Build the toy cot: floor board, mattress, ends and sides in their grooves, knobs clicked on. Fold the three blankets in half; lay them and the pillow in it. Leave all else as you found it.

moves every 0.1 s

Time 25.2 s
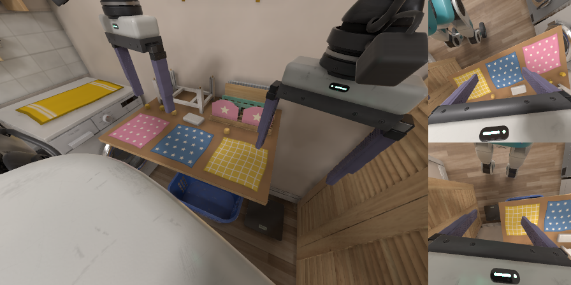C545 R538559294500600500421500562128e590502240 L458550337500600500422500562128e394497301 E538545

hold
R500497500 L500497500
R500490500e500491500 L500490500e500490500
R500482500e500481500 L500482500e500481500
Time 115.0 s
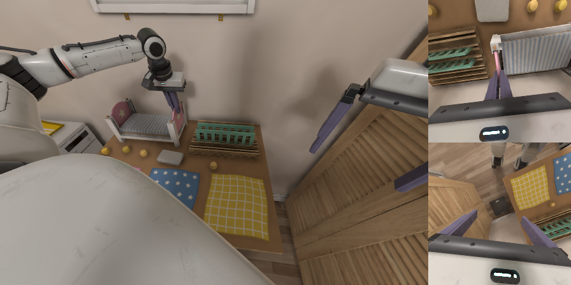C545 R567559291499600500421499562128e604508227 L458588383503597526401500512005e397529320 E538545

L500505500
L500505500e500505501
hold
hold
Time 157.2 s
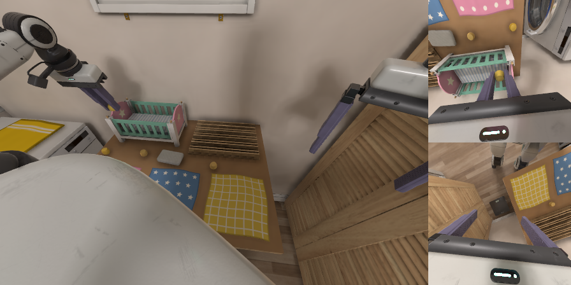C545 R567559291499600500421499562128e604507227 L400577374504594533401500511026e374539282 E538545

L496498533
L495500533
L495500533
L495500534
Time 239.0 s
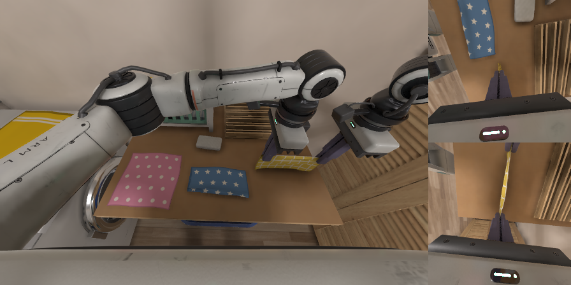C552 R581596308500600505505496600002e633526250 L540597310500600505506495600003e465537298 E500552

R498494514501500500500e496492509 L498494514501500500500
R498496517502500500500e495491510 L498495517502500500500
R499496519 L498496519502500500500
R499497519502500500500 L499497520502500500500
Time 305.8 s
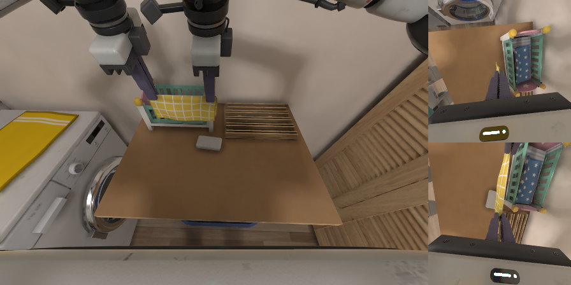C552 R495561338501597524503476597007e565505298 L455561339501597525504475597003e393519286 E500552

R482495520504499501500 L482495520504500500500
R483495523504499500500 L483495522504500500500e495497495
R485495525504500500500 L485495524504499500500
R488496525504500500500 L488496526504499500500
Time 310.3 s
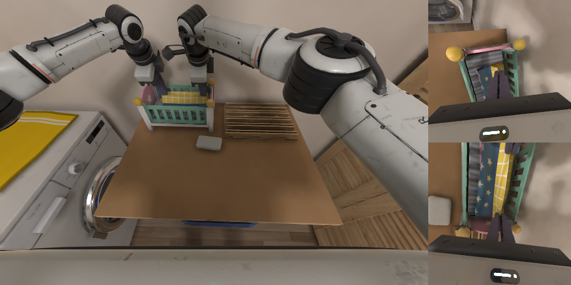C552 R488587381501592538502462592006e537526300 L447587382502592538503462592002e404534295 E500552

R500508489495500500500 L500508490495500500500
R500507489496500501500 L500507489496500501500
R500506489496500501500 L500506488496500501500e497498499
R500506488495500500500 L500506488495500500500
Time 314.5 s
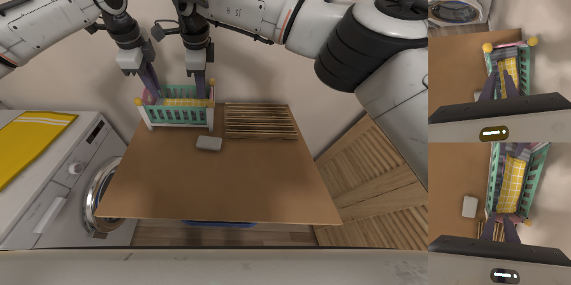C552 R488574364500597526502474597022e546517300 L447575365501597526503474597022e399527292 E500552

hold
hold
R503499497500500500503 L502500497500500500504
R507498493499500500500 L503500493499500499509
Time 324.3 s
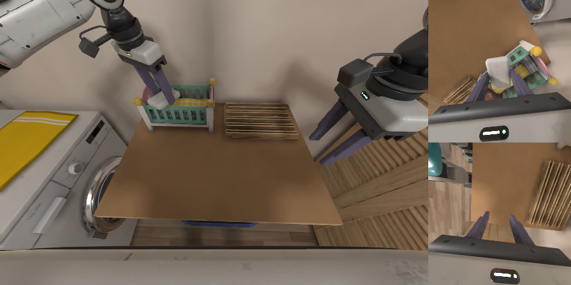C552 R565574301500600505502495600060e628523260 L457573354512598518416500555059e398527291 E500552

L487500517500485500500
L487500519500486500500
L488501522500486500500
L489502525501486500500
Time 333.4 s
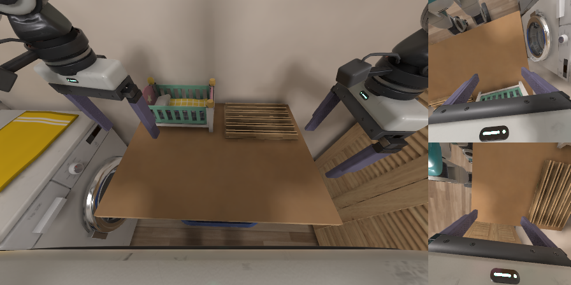C552 R565574301500600505502495600126e628523260 L446569313502600509402500520124e380526275 E500552

hold
hold
hold
hold
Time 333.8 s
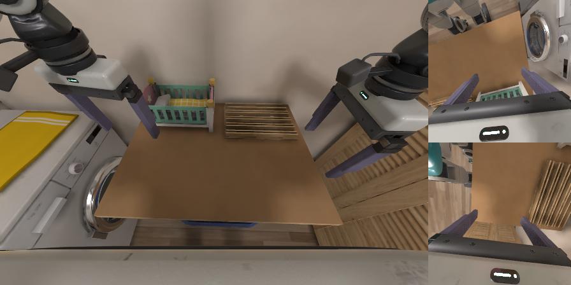C552 R565574301500600505502495600126e628523260 L446569313502600509402500520124e380526275 E500552

hold
hold
hold
hold
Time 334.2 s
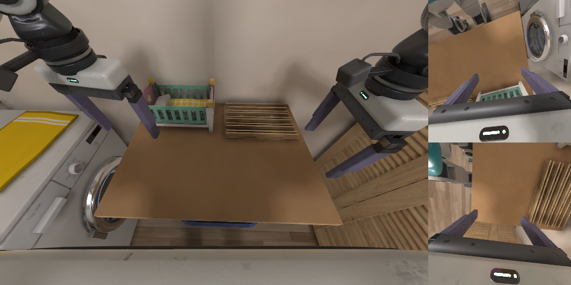C552 R565574301500600505502495600126e628523260 L446569313502600509402500520124e380526275 E500552

done
